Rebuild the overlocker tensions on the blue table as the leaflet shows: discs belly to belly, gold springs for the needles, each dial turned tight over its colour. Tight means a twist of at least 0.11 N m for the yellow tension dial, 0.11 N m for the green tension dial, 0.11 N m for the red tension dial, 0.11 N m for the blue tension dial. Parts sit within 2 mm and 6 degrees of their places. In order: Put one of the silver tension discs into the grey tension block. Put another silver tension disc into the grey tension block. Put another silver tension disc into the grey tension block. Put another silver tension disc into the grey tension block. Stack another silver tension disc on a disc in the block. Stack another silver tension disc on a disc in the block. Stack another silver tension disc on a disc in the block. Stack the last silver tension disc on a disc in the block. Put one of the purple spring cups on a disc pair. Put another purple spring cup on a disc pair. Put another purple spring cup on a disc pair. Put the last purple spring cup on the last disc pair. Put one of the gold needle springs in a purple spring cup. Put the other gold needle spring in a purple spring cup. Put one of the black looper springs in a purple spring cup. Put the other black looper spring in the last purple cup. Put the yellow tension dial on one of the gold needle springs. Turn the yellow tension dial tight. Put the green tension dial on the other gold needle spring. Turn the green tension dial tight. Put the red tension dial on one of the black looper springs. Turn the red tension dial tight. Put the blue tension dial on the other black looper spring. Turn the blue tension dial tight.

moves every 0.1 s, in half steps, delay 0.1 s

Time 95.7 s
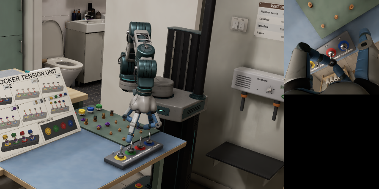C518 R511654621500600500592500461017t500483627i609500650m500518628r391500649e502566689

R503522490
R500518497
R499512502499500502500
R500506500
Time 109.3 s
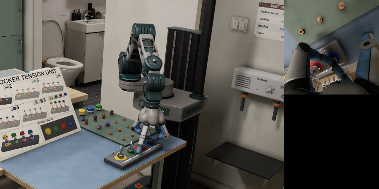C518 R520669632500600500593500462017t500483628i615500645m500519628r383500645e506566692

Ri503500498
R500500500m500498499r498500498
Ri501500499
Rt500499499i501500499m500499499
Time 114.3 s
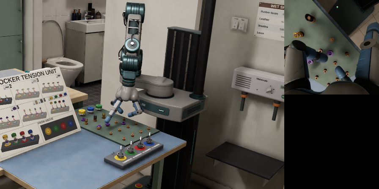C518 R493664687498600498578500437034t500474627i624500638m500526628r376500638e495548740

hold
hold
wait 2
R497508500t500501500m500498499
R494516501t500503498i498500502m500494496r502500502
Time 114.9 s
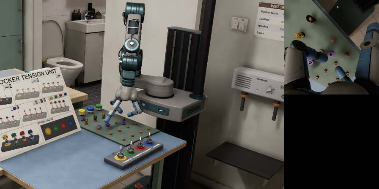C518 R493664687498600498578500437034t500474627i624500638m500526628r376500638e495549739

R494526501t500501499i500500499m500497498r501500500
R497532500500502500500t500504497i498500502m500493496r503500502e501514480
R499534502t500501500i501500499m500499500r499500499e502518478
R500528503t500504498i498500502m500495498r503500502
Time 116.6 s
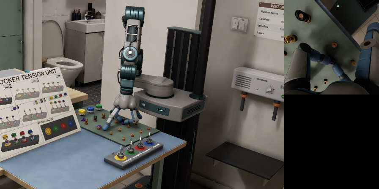C518 R492674687498600498577500437010t500486628i624500638m500515628r376500638e495552733

Rt500505500m500495500
Rt500505500m500495500
Rt500500499m500499499
Rt500501498i498500502m500498497r502500502
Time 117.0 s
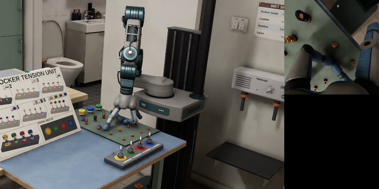C518 R492674687498600498577500437002t500490628i624500638m500511628r376500638e495552733

Ri495500504r505500504
R500496500t500502499i493500506m500498498r506500505
R500488500i493500506r507500505
R500480500i493500505m500498499r506500505
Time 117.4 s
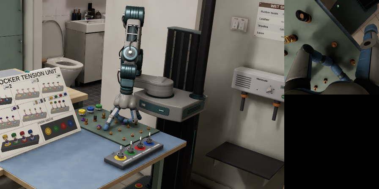C518 R492673687498600498577500437002t500490627i618500643m500511627r381500642e495552734

R500474500i494500505r505500504
R500462497i496500503r504500503
R501444493501502498500i496500503r505500504
R499428479501504498500i499500500r505500504
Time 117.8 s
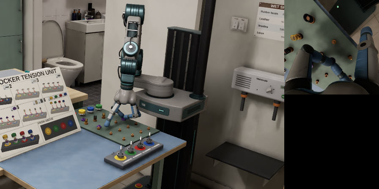C518 R492665687498600498577500436002t500490627i612500648m500511627r387500647e495549739

R500422459501506498500i502500499r505500504
R500430433500506500500i500500499m500497498r505500503
R500446408500506500500i497500502r503500501
R499468392503508500500i498500501
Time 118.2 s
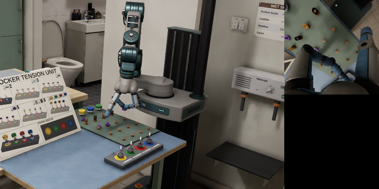C518 R492651674499600498574499433002t500490627i611500648m500511627r393500651e494548737

R500486385503508500500i495500503r501500500
R501496383500506500500
R500500385500506500500
R500502385500508500500e499540405
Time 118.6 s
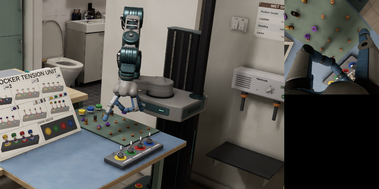C518 R492648650499600500571500429002t500490627i607500651m500511627r393500651e493554716

R498502383498508499500
R500500385497506500500
R500500385499506502500
R500504385499508502500
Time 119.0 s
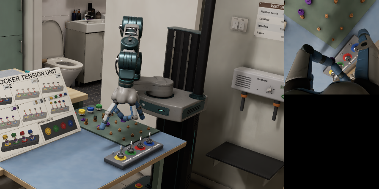C518 R492648626500600501567501426002t500490627i607500651m500511628r393500651e494563695

R500506385498508499500
R499508392498506499500
R499512402497506500500
R500518420
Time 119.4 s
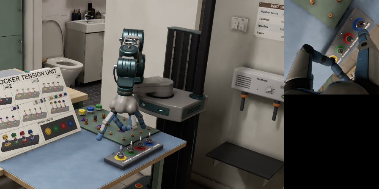C518 R492650604501600501563500423002t500490627i607500651m500511628r393500651e496574675

R501524442499504502500
R500526464
R499524482
R498518493
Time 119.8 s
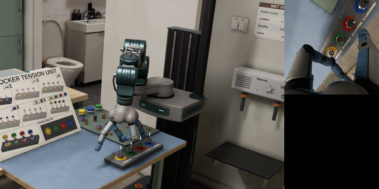C518 R492655595500600501562501421002t500490627i607500651m500511627r393500651e498580666

R498512499
R500508500
hold
hold
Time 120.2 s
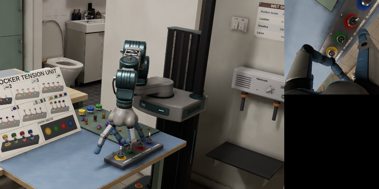C518 R492657595500600501562500421002t500490627i607500651m500511627r393500651e498581666

hold
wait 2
R500502500
R502504501498502499500
R502506501
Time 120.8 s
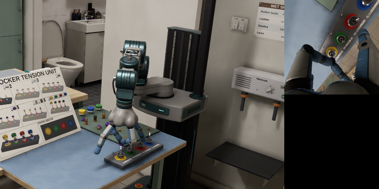C518 R492657595500600500562500421002t500490627i607500651m500511627r393500651e498581666

R500508500
R500510500
R500508500
R499504502
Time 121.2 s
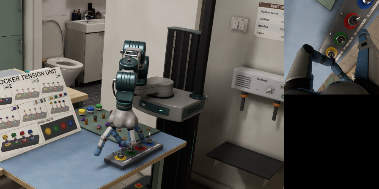C518 R493659595500600500561500421002t500490627i607500651m500511627r393500651e498581666

hold
hold
hold
R500508500t500501500i501500499r499500500e497510500
R500518500i503500498m500498498r497500499
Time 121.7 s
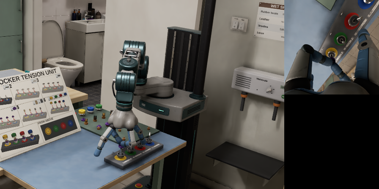C518 R492659595500600500561500421002t500490627i607500651m500511628r393500651e497582666

R500526500t500501500i505500497r495500497
R500526500t500500499i506500496r494500496
R500524500i506500496m500499499r494500496
R500520500i505500496r495500496
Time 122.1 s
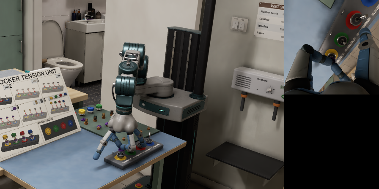C518 R492664595500600500561500421002t500489628i612500648m500510627r388500648e497584665

Ri505500497r495500497
R499504502i504500497r496500497
Rt500501500i503500498
Rr498500499
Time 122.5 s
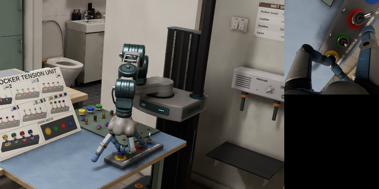C518 R492666595500600500561499421002t500489627i618500644m500510626r382500644e497585665

Ri503500497r497500497
Ri501500499m500500501r499500499
R500502500t500500499i499500501m500499500r501500501
Rt500498500m500502500
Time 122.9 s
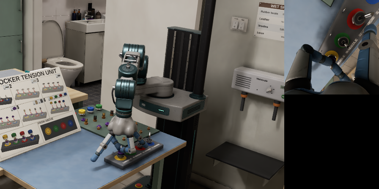C518 R492666595500600500561499421002t500489627i620500642m500511626r380500642e497585665

Rt500495500m500505500
Rt500489500i501500499m500512500r499500499
Rt500488500i504500497m500513501r496500497
Rt500492500i505500496m500509501r495500496
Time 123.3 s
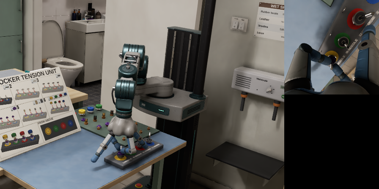C518 R492666595500600500561500421017t500482627i619500643m500518627r381500643e497585665

Ri504500496r496500496
Ri503500497
Rr498500498
R500492500
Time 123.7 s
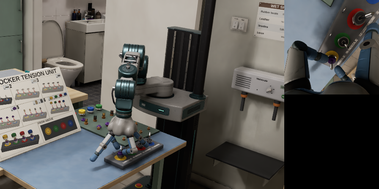C518 R492666595500600500561500421029t500476627i623500639m500524628r377500639e497585665

R500482500m500499500
R500466500
R500448500
R496440512500496500500
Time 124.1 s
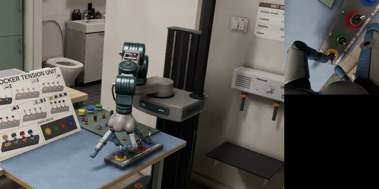C518 R492660595500600500561499421028t500476627i624500639m500523627r376500638e497582666

R491444531500492500500
R481456556502488501500
R470468579502484501500
R467480596500482500500e471454587
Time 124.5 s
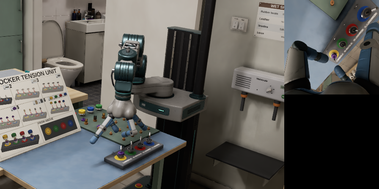C518 R489650605500600500568500426028t500476627i624500639m500523627r376500638e494573677

R464488602501482498500e471458594
R465496605501480498500e473464591
R464500602503480500500
R463500604503480500500
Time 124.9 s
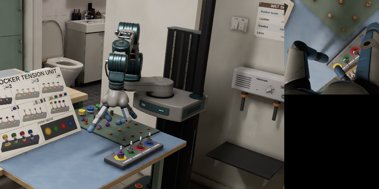C518 R481649627500600499577500437028t500476627i624500639m500523627r376500638e489564696

R463498604501482498500
R465500605501482498500
R465502605500482500500
R464508602502482501500
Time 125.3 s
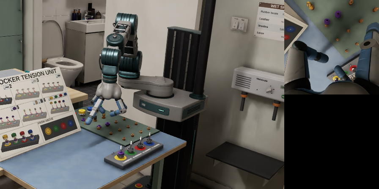C518 R473649649500600499585499448028t500476627i624500639m500523627r376500638e486557715

R464516599503482500500
R468528587503482500500
R477540571501484498500
R484546549501488498500
